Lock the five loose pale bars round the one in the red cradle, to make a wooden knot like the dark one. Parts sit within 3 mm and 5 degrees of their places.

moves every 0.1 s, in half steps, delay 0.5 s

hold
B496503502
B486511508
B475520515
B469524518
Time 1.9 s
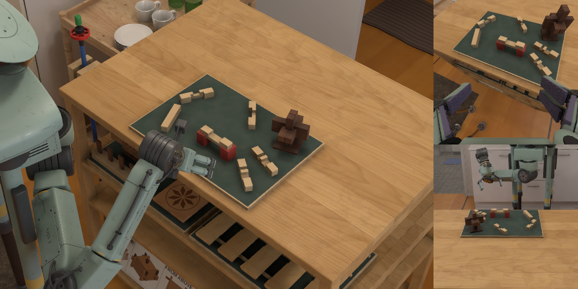C545 R490813551519576562595502468120e431827466

B473521515
B484513509
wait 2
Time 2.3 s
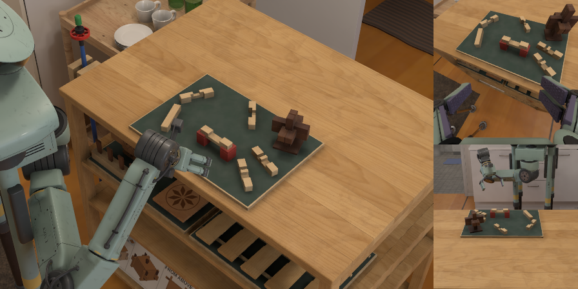C545 R482813555518576562595503470120e425827468

hold
hold
hold
hold
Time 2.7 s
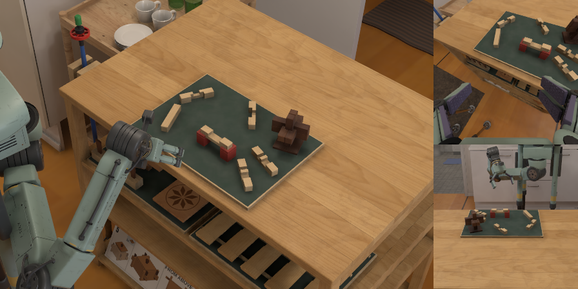C545 R470813559516576563596502473120e416827471

R517502499497496501460e505480497
R540504498494490500460e514458496
R573506496489482501460e548450509
R599508492485476501460
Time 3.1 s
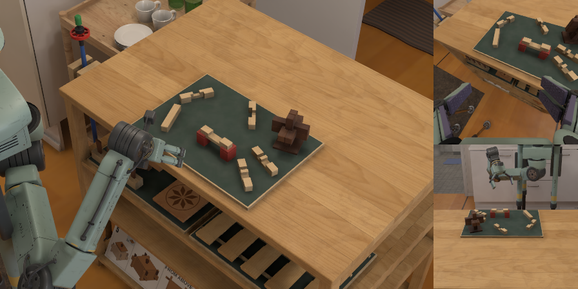C545 R471813559516576563596502473120e417827471

R618510492483472501460
R620510492481472500460
R622510493482472498460
R618510493482472496460
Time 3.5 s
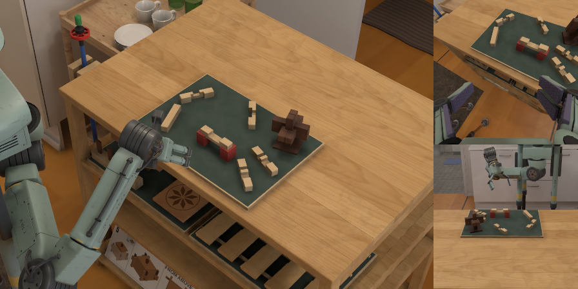C545 R483814558509580559598502483103e422820471

R601510492485476495460e558430550
R583506495487480496500e537422541
R554502494489488494500e526446531
R535502496493494496500e513470519
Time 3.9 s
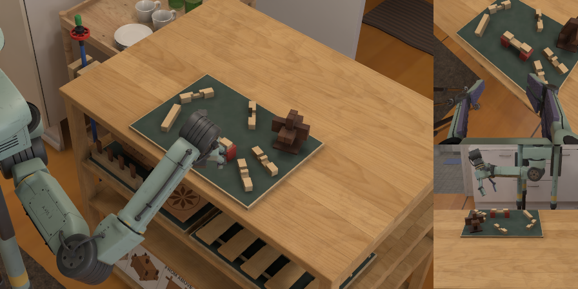C545 R506816557497586551600502502071e444811482

R518502497497498497500e504486508
hold
R502500501
hold
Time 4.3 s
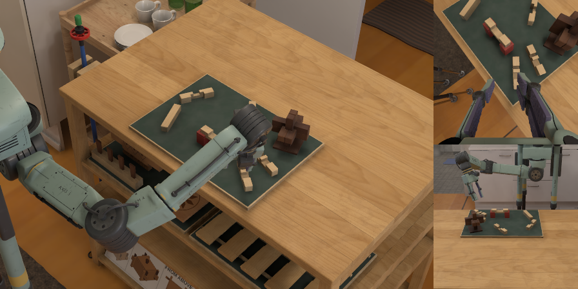C545 R523817556492591541598501517035e455798493

hold
hold
R502512501
R506528502
R511550506
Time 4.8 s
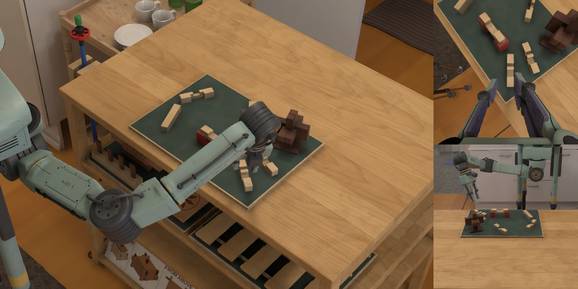C545 R526817555492591540598500518031e455796494

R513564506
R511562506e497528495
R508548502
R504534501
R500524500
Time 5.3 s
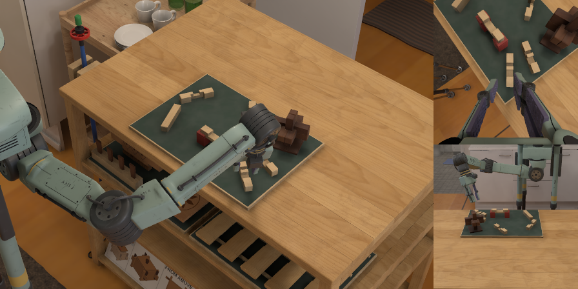C545 R527821556492591540598500518031e456799494

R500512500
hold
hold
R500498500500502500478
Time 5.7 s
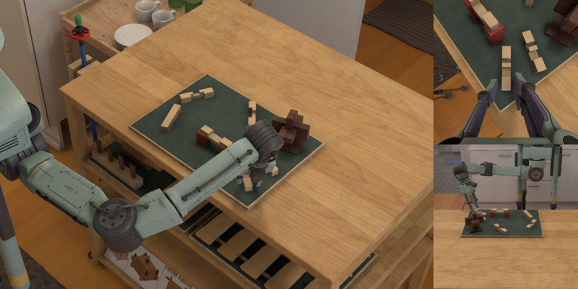C545 R529834557492591540598500518031e456805493

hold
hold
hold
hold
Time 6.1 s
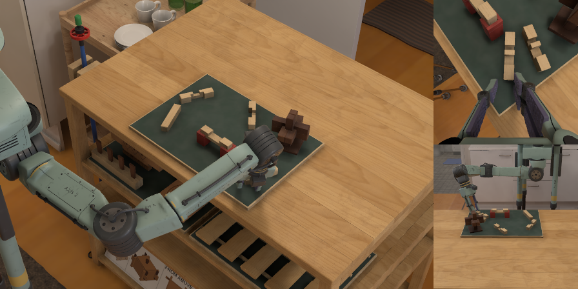C545 R529836557492591540598500518031e456806493

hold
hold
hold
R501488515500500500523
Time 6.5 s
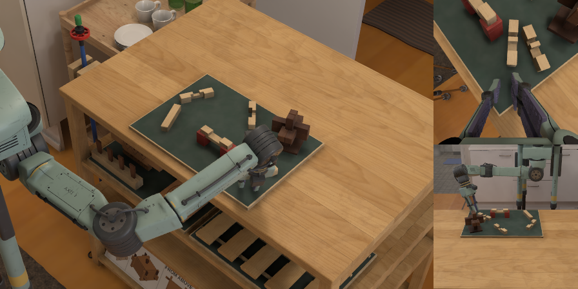C545 R529836557493591540599500517013e456806493

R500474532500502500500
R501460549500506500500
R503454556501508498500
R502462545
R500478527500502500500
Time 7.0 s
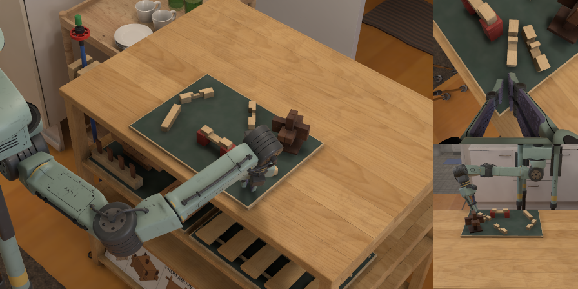C545 R529834559493591540599500517010e456805494

R500490513
hold
hold
R500500500
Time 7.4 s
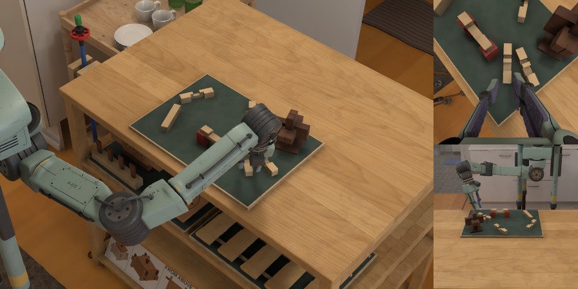C545 R529826569495591540599499513032e460801498

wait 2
R500512500
R500528500500502500500e494508492
R500540500
R500542500
R500536500
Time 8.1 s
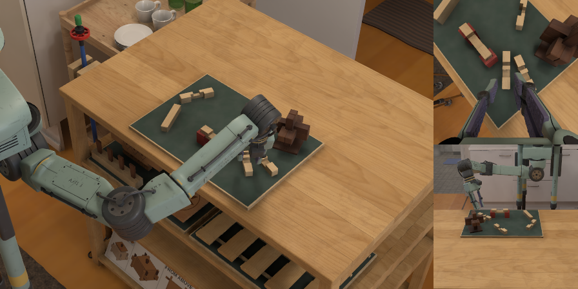C545 R529825570495591541599500513032e461800499

R500524500
R500512500
hold
hold
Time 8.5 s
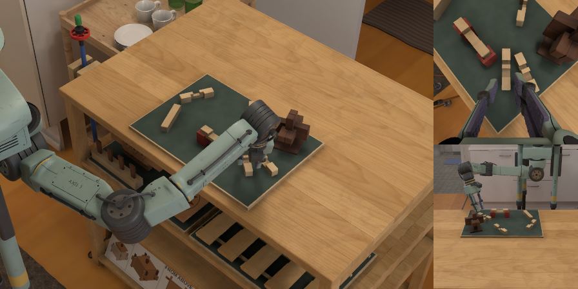C545 R529831570495591541599500512032e460803498

R500500500500500500478
hold
hold
hold
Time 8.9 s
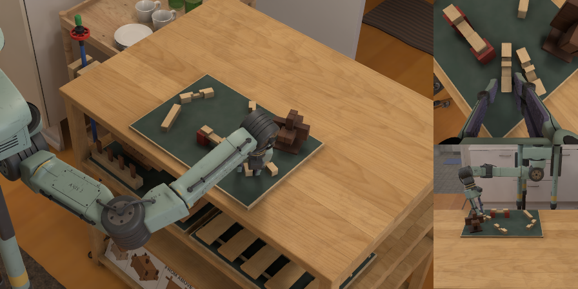C545 R529836570495591541599500512032e460805497

hold
hold
hold
hold
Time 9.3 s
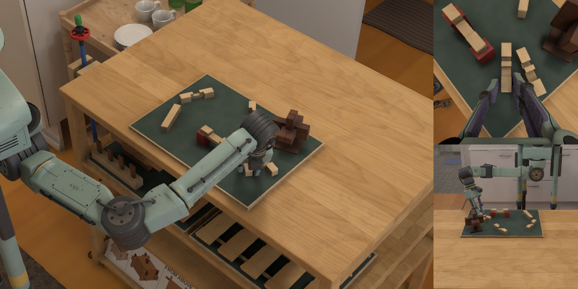C545 R529836570495591541599500512020e460805497

R500480500
R500456500498500499500
R500420500496498501500e507446517
R499396502496494501500e510432526
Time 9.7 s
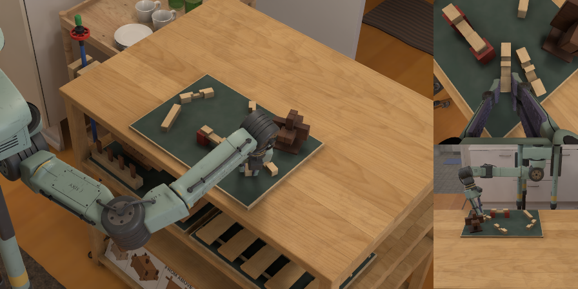C545 R529836570495591541599500512019e460805497

R498382506494490498500e515426538
R496382507490486499500e514422549
R491396510482472496500e518422562
R487414515473460491500e514426567
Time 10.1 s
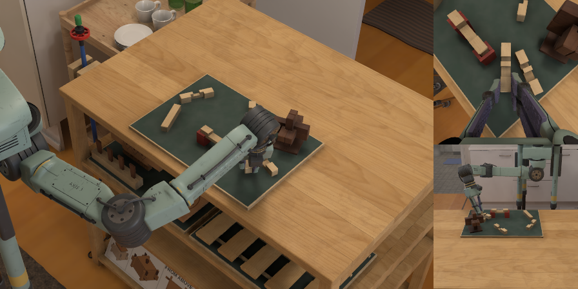C545 R529829570495592540599500512019e460799499

R486446519468452488500e512440562
R484474518465448485500e506458546
R486488517468446481500e501468530
R486488517469446478500e495472517
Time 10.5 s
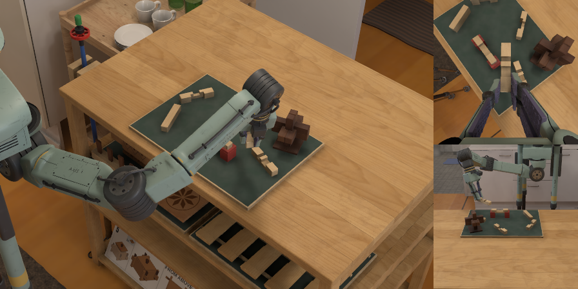C545 R528802571492595531597500525019e464783509

R484488518472446476500e490476505
R486488519475446473500e485478493
R488488519478446470500e482482484
R488488519483448469500e479488474
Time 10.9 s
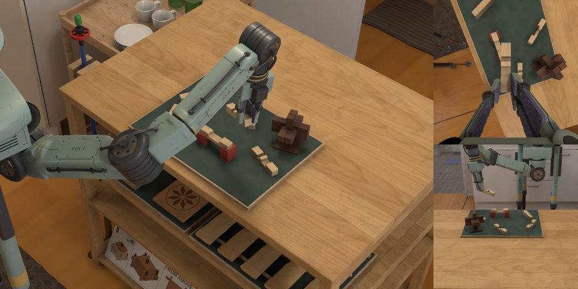C545 R525794575496600505580500559019e465772520

R488486519487448469500
R487486521489446467500
R486486523494444465500
R486488523497444463500e474522443
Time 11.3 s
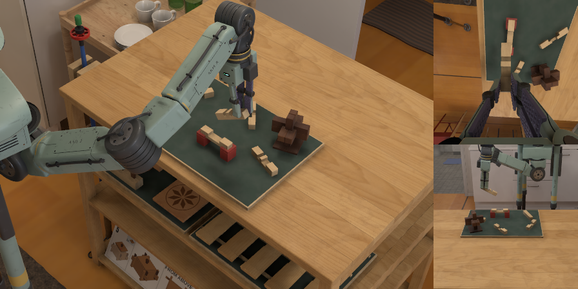C545 R522791579515598489554501584019e462768519

R486488523501446463500
R484486522505446464500
R486486523507446464500
R486488523511446466500e483580442
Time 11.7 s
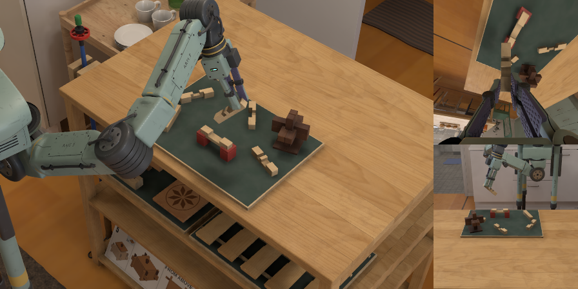C545 R519788583543590491518501598019e458769511

R486494525515446467500e482596444
R484504522518448470500e485616453
R485538520519452474500e480636458
R488574517517460478500
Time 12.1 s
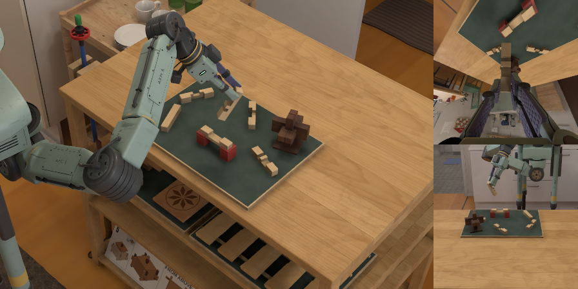C545 R516785589567572519472501596019e453779498

R492600512513474485500
R494616506509484492500e461626490
R495608503505492497500e458596493
R496592501502496501500
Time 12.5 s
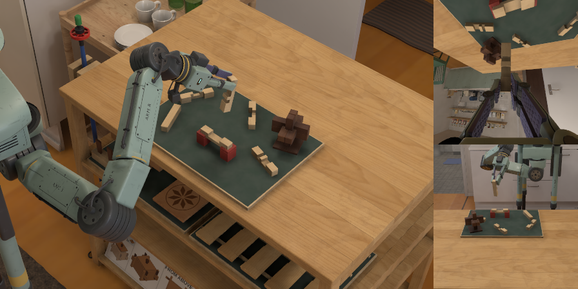C545 R513785593569553549441501581019e449803487

R498564499500498500500
R498534499
R499516497
R499508497499500502500
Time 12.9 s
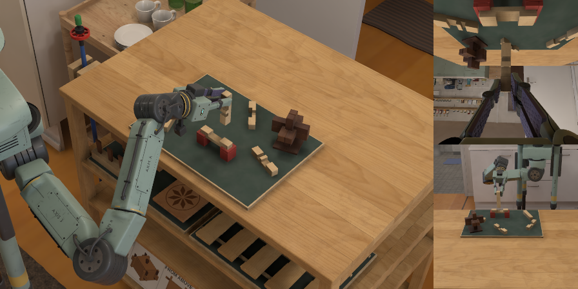C545 R511807595563542565428501569019e441830484

hold
hold
hold
hold
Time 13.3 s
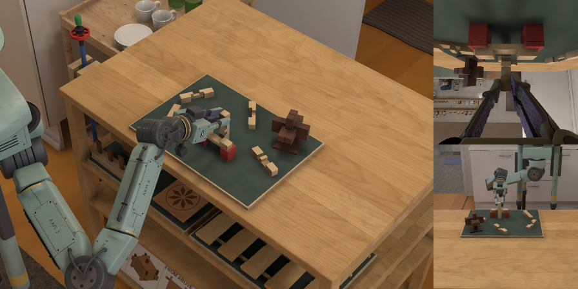C545 R510819595563541566427501568019e437839484

R497502497
R496504494
R494504494
R494504494
R494502494
R496500494
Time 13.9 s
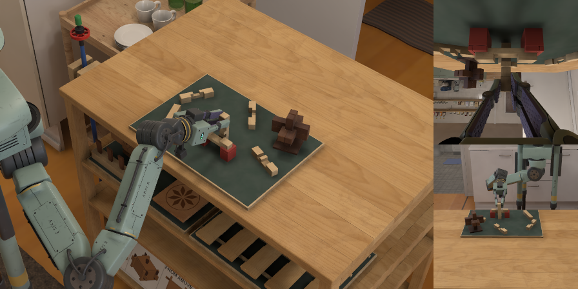C545 R510819595562541566427500568019e437839484

R497502495
hold
R498504499
R500506500
